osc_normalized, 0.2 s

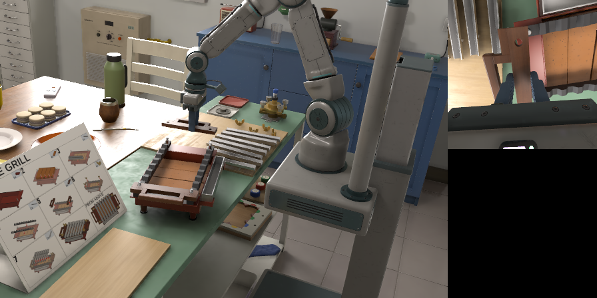R 483 61 166, 0 0 -100, -17 99 0, 26. Base. Camera -164 1429 802, 33 -84 -43, -92 -39 7

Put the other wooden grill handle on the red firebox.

[-0.043, 0.084, -0.078, -0.006, -0.005, 0.097, 1.00, 0.000, 0.000, 0.000]
